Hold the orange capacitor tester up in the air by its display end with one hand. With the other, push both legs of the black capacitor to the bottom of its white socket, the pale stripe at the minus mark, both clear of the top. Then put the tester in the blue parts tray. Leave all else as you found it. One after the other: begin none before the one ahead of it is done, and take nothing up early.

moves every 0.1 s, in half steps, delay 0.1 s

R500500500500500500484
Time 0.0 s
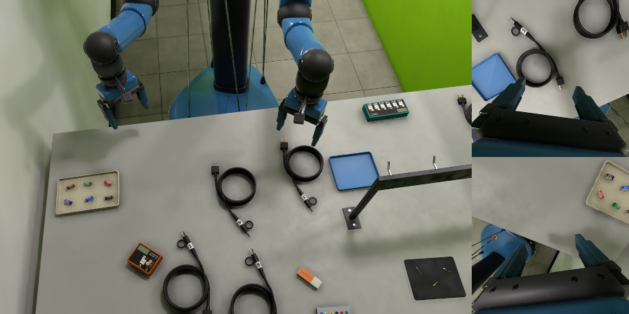C561 R427722406507599486426496433094e431692489 L544722392495598482414505551094e544694476

R500500500499500498500 L492498503500502500500
R497498499497500497500 L480498509500506500500
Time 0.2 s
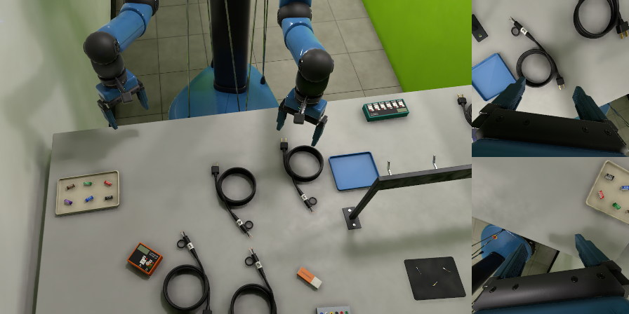C561 R427722406507599486426496433094e431692489 L543722392495598482415505552094e544694476

R495500498494498494500 L456496519501510502500
R492502496490498491500 L429494527501516504500
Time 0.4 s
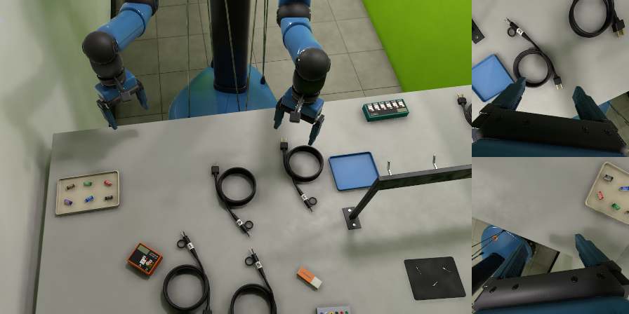C561 R427722406509598484427496432080e431693489 L539722394493598482416504555094e543694478

R488502496489500487500 L407494536503522503500
R485502494486498484500 L392494543503528503500
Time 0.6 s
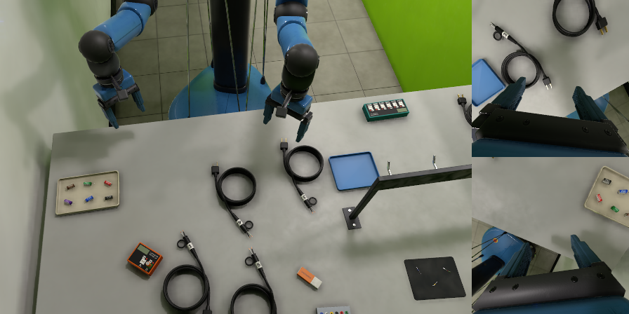C561 R426722405514597480426497432078e429693491 L529721398491598484421503562094e540695480

R485504494483498482500 L386494543501530504500
R487506494483498482500 L384496544499528504500
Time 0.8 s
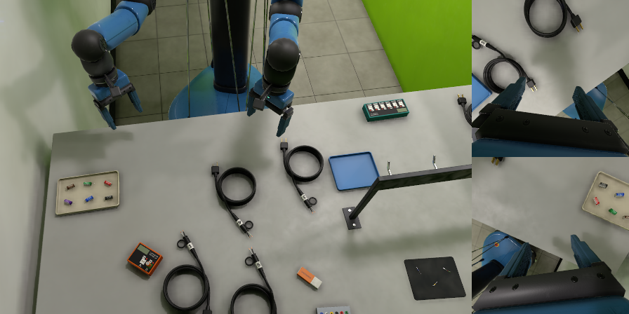C561 R424723405521594474427497432078e428694493 L516720402488598486429502570094e536696482

R487504494484498484500 L385496546500528506500
R487506494486498484500 L385496546500528506500
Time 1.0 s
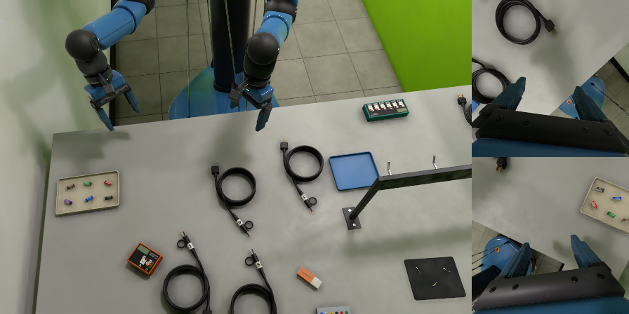C561 R422723404528590467427498431078e426695496 L500720409484598487439500579094e533696485

R487508494485498482500 L384498544500528506500
R487508492483498482500 L382500545500530506500
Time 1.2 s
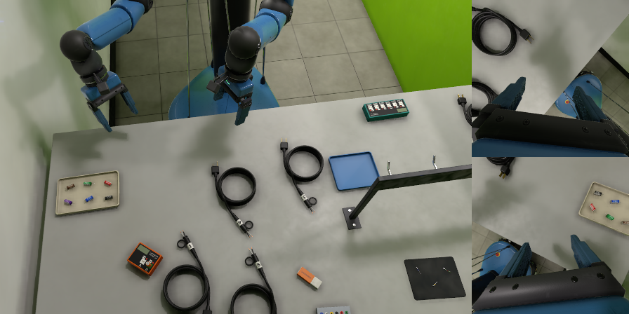C561 R421724403535586463428499431078e425695497 L487720414481598489448499586094e530696486

R487510492484498484500 L382500545500530506500
R485510494484498484500 L384500544498528507500
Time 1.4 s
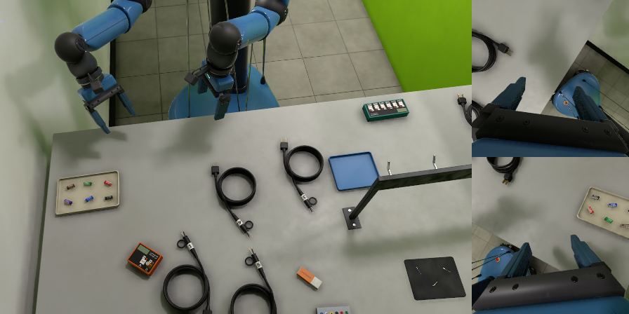C561 R419726402540581458428499430078e424696499 L474720419478597491458499591094e526696486

R486510496483498482500 L384502544499528509500
R487510494483498482500 L385504546499528509500
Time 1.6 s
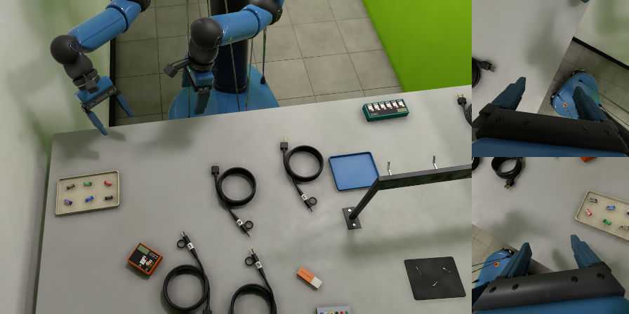C561 R417727401546575453429499429078e423696501 L461720424474596493469498595094e522695487

R487512494484498484500 L384504544496528508500
R485514494484498484500 L384506544496528508500
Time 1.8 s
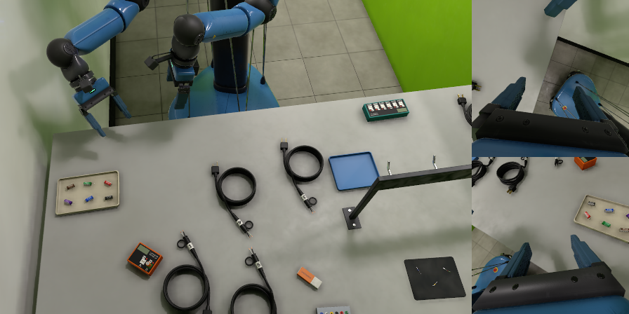C561 R416728401550571450430499429078e422697502 L451721428472596494477499597094e517694487

R485514494486498484500 L392506542496526508500
R488512496488498485500 L404504535496522508500
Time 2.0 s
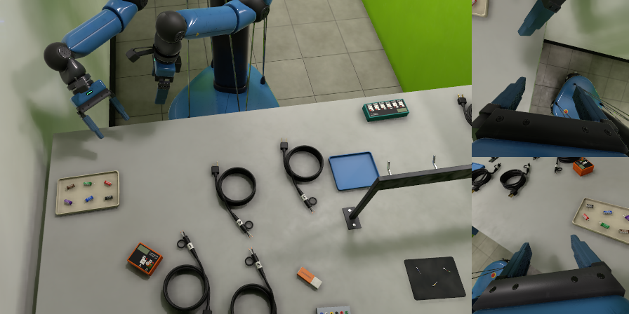C561 R415730400554565447430500428078e420696502 L439722433469595496487500599094e512692487

R492510496490498491500 L428502525498518507500
R495506498494500494500 L455502516499512504500
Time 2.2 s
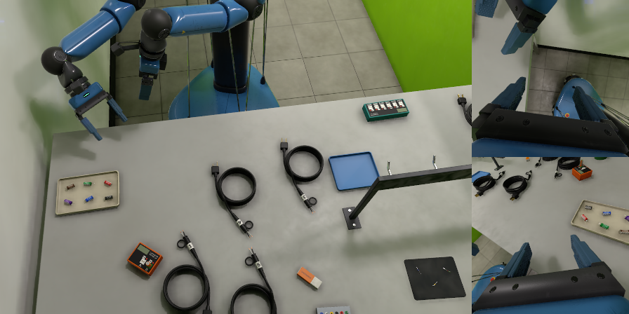C561 R413731400558560444431500428078e419696502 L429722437467594498495500600094e508691487

R497502499497500497500 L477502508499506503500
L492500503499502503500
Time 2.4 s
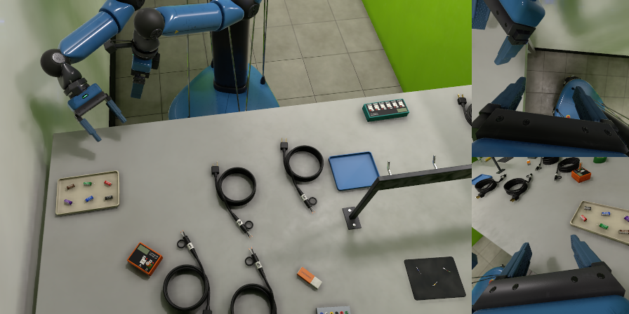C561 R413731400558559444431500428078e419696502 L427723438466594498497501600094e507690487

hold
hold
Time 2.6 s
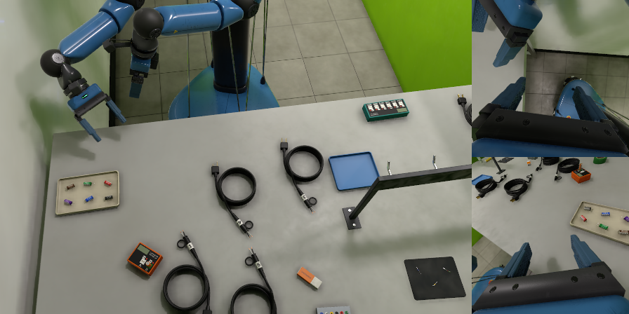C561 R413731400558559444431500428078e419696502 L427723438466594498497501600094e507690487

hold
B501500501
B504499502
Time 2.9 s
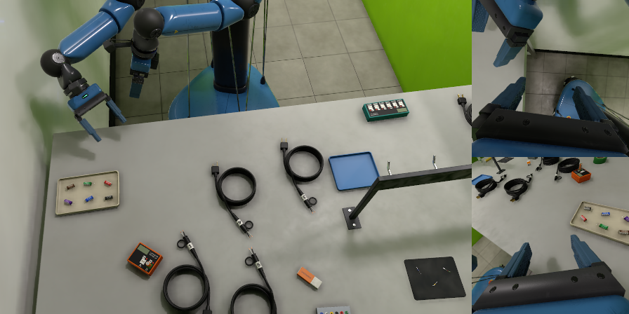C561 R413731399558559444431500428078e419696502 L427722437466594498496501600094e507690487

L500500500 B509498504
B513498506
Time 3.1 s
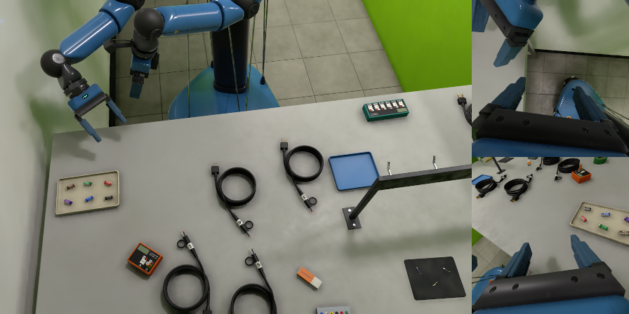C561 R413731399559559444431500428078e419696499 L427722436466594498496501600094e507690485

B517497508
B521496510
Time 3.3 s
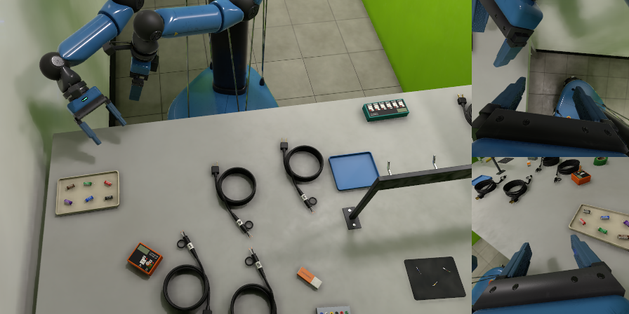C561 R414731393559559445432500427078e418696495 L427722431466594497495501600094e506690482

B525496512
B528496513
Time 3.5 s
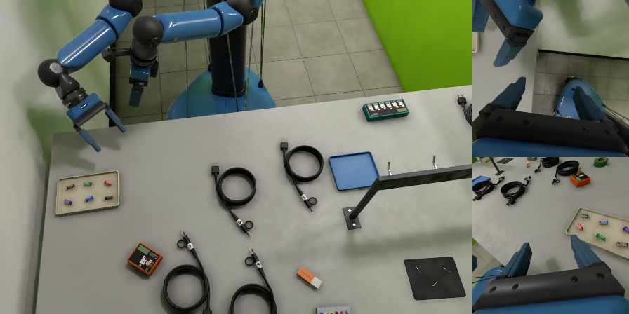C561 R415731386560559446433500425078e417696488 L428723425466594497493501600094e506690477

B530495515
B532495516
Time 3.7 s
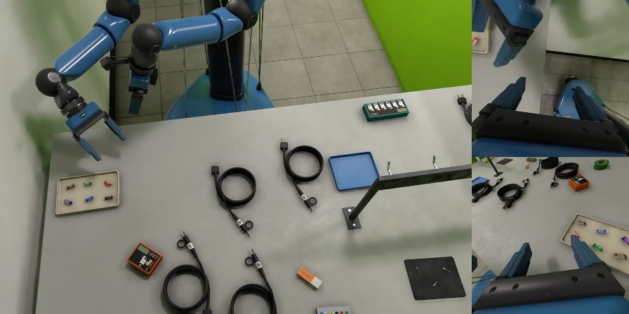C561 R417731378562559448435500424078e417696480 L428722417466594496491501600094e505690471

B534495516
B536494517
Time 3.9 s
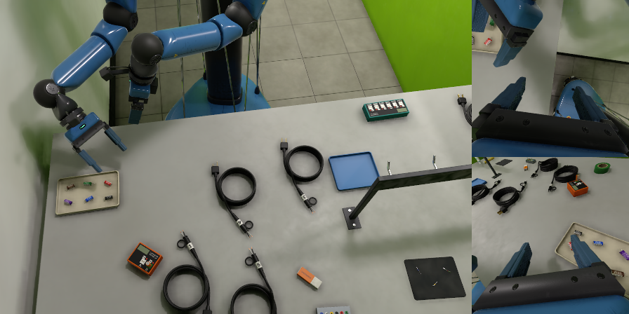C561 R419731369563559449437500422078e416696471 L429723408466594495488501599094e505690464

B536494518
B536494518
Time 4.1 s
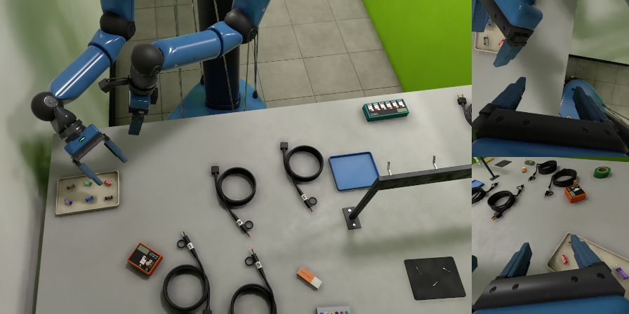C561 R421731361564559450439500421078e416696461 L430722401466594494486501599094e504690456

B536494517
B536494517
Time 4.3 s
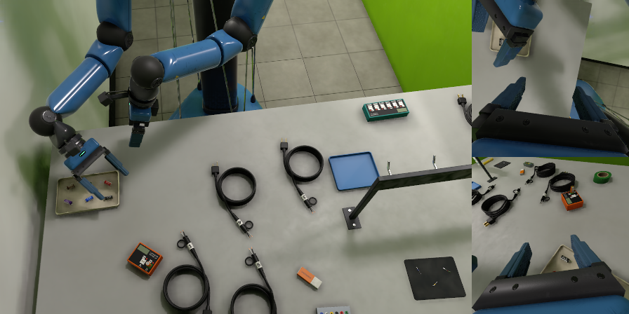C561 R423731351565559452441500419078e415696451 L432723391466594494483501599094e504690449

B534495516
B532495515
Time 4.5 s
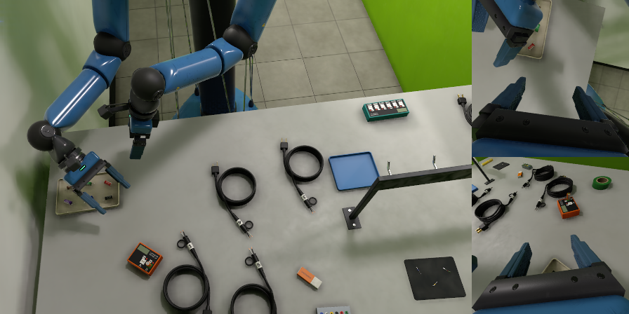C561 R426731340567559454444500417078e415696442 L434723380467594493480501598094e504690441

L501498502 B530495515
B527495514
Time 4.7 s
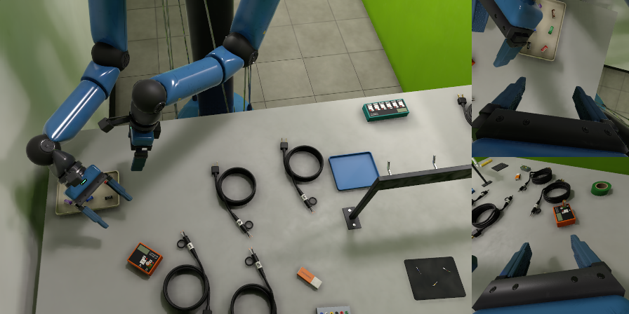C561 R429731332568559456446500416078e416696433 L436723372467594492478501598094e505690435

B523496511
B520497509
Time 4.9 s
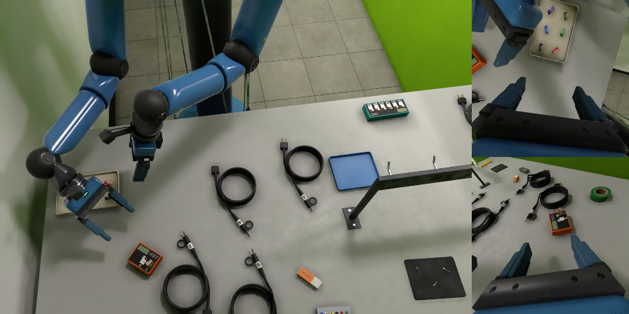C561 R431731325569559457447500415078e416696427 L437723365467594491476501597094e505690430

B517497508
B513498506
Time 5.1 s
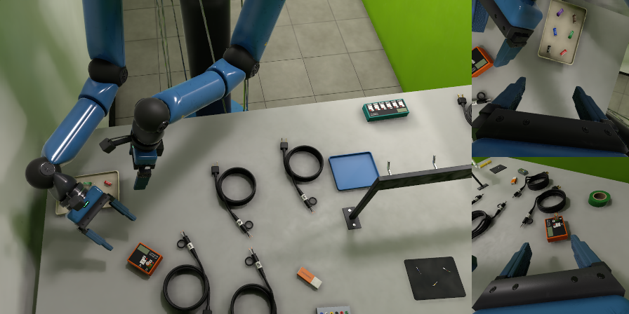C561 R433731321569559458448500414078e416696422 L438723361467594491475501597094e505690427

B508499504
hold
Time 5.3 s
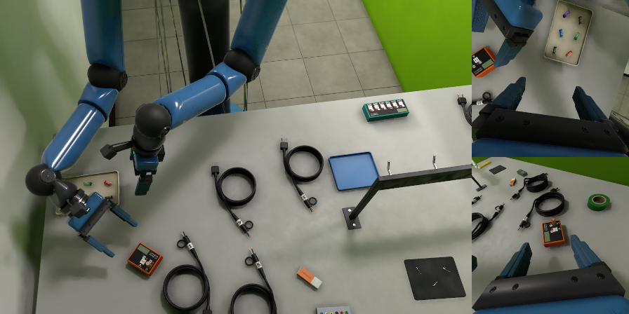C561 R434731318569559459449500414078e417696420 L439723358467594491474501597094e505690425

hold
hold
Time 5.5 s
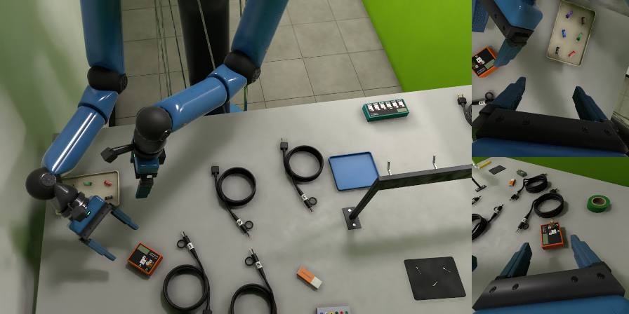C561 R434731318569559459449500414078e417696419 L439723358467594491474501597094e505690425

hold
hold
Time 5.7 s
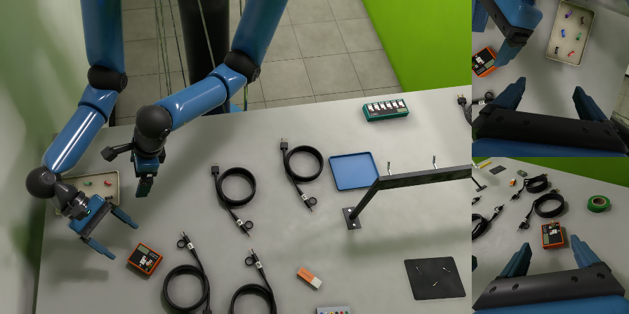C561 R434731319569559458449500414078e417696420 L439722359467594490474501597094e505690425

hold
R503506497500500500494
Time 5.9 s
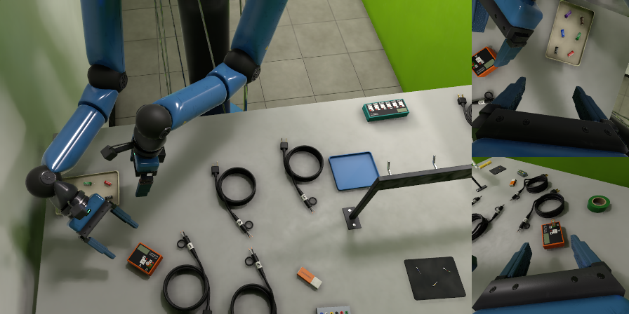C561 R434731319569559459449500414078e417696420 L439723359467594490474501597094e505690425

R507514496
R514524493
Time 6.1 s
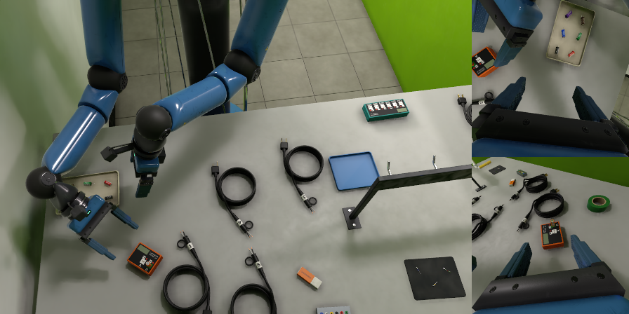C561 R434732318569559459449500414077e417696419 L439723359467594490474501597094e505690425

R517534488
R518540485
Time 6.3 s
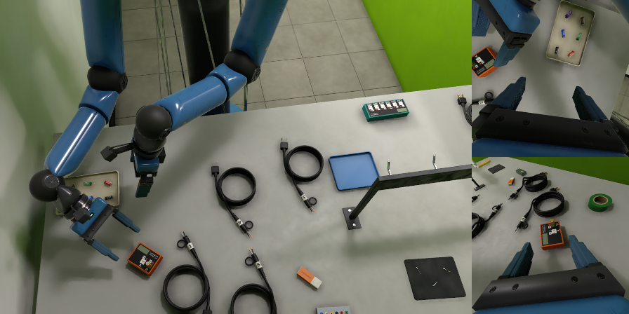C561 R437737317570559459449500414072e417696418 L439722359467594490474501597094e505690425

R518538485
R515528488500498500500
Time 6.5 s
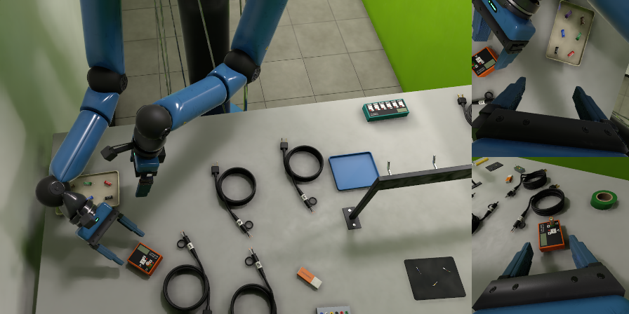C561 R439741315570559459449500414072e417695416 L439722359467594490474501597094e505690425

R509518495
hold
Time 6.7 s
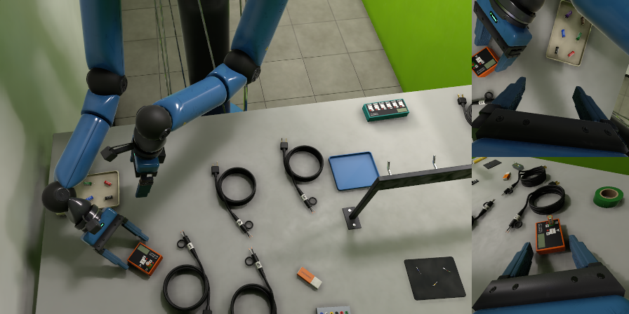C561 R440743314570559459450500414072e417694414 L439723359467594490474501597094e505690425

R500500500
R500498500500502500460
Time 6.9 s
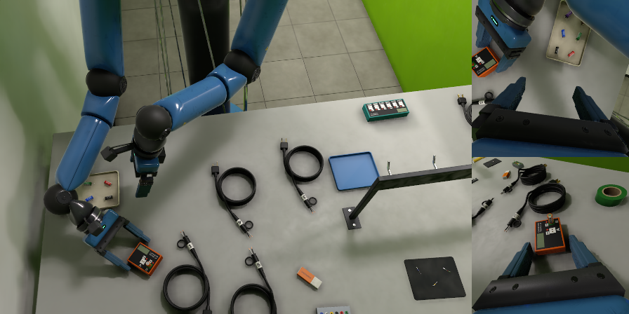C561 R440744314570559459450500414072e417694414 L439722359467594490474501597094e505690425

R500498500500502500460
R500500500500500500460
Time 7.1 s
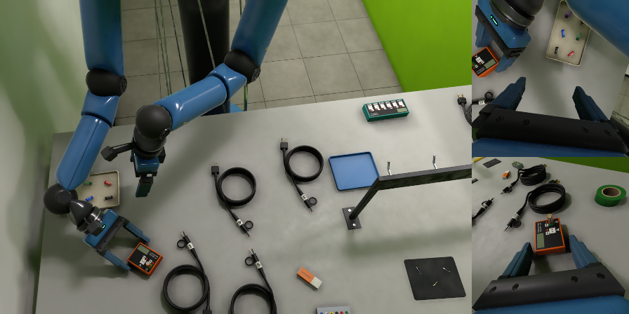C561 R440743314570559459449500414072e417694415 L439722359467594490474501597094e505690425

hold
R500500500500500500460
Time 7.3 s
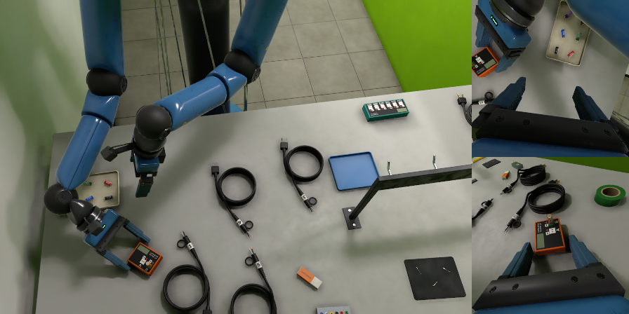C561 R440744314570559459449500414055e417694415 L439722359467594490474501597094e505690425

R500498500500500500460
R500498500500500500490
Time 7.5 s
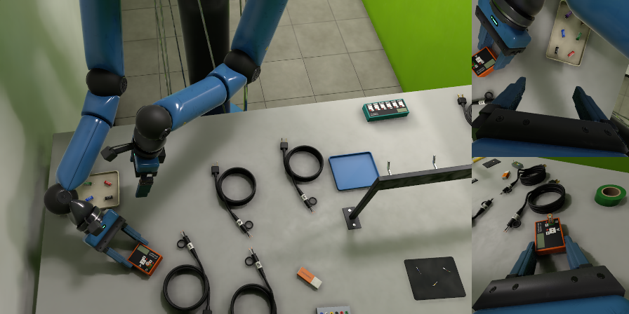C561 R440744314570559459449500414055e417694415 L439722359467594490474501597094e505690425

R500490500500500500490
R500478500500500500490
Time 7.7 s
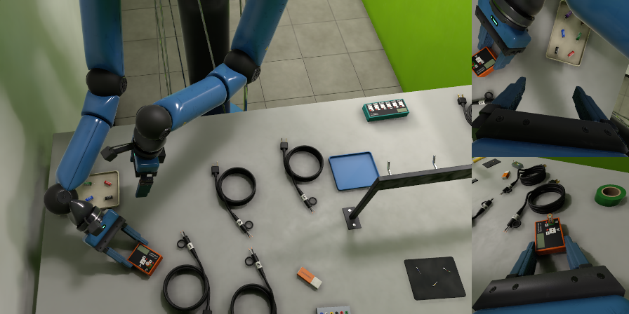C561 R440743314570559459449500414055e417694415 L439722359467594490474501597094e505690425

R500462500
R500448500
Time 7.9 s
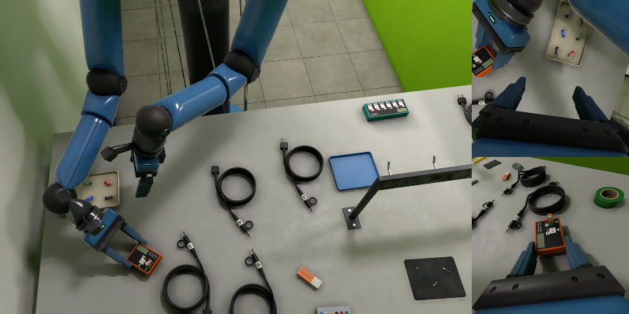C561 R440739314570559459449500414055e418695415 L439723359467594490474501597094e505690425

R501442502
R501444502
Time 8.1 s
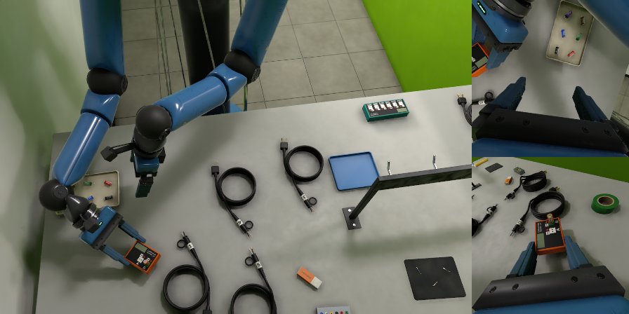C561 R440734314570559459449500414055e418695416 L439722359467594490474501597094e505690425

R500458500
R500474500
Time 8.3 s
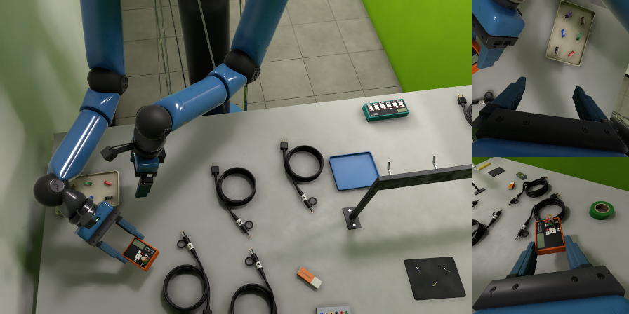C561 R440728314570559459449500414055e418695416 L439722359467594490474501597094e505690425

R500486500
hold
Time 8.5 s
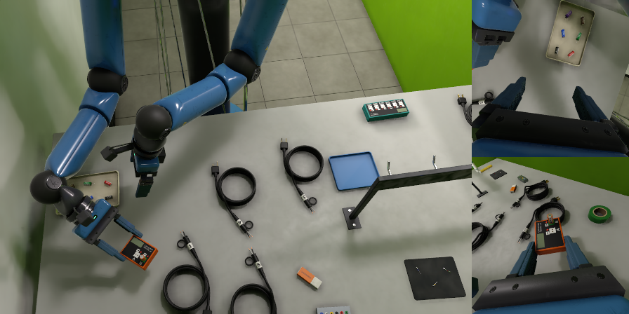C561 R440726314570559459449500414055e418695416 L439722359467594490474501597094e505690425

hold
hold
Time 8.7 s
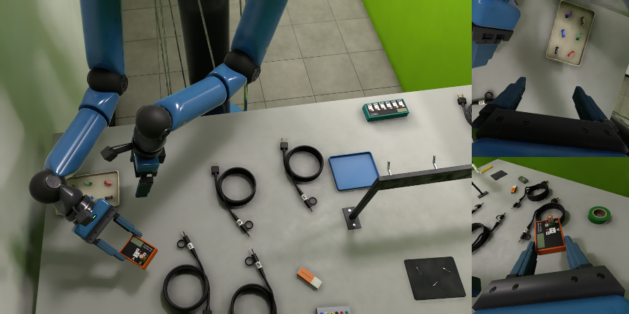C561 R440726314570559459449500414055e418695416 L439722359467594490474501597094e505690425

R500488500 L500500500500500500460
R498472501 L498500501500500500460
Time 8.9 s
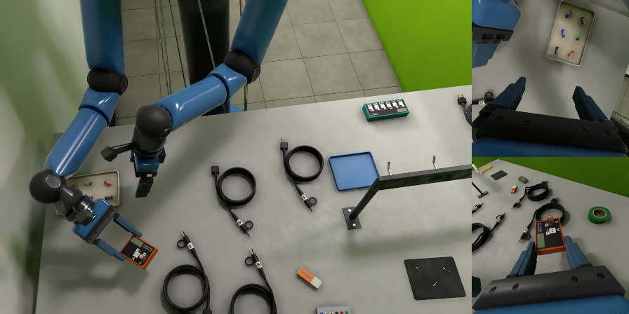C561 R440725314570559459449501414055e418695416 L439723359467594491474501597094e505690425

R494450500 L491504499500500500460
R491430499 L482510498
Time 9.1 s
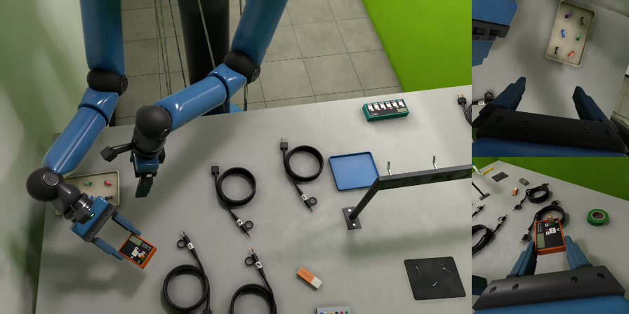C561 R439720314570559459449500414055e417695415 L438723359467594491474501597094e505690424

R490410497 L468518494
R489400498 L454528490500500500460
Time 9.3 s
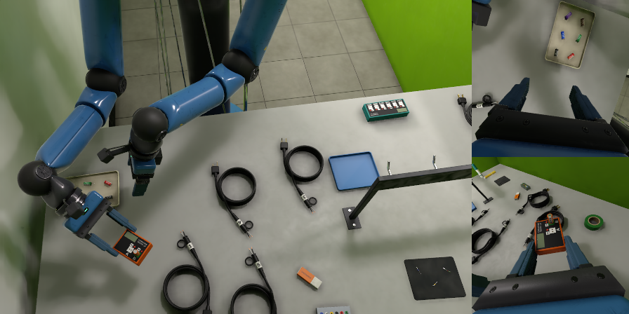C561 R438707314570559459449500414055e417694413 L433726358467594491474501597058e503689423

R489408499 L441536489
R493422498 L432540487
